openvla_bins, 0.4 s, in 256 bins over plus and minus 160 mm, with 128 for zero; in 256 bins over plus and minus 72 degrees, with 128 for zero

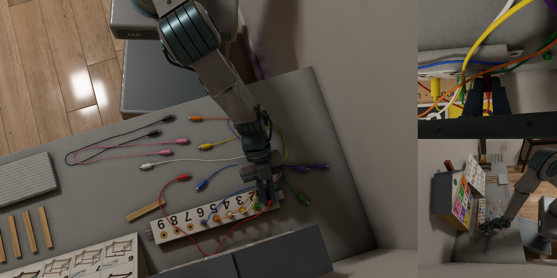R 156 156 1258, 24 91 34, 96 -27 6, 10. Camera 1309, -1 -21 -98

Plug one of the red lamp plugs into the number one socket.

128 126 118 128 128 128 0
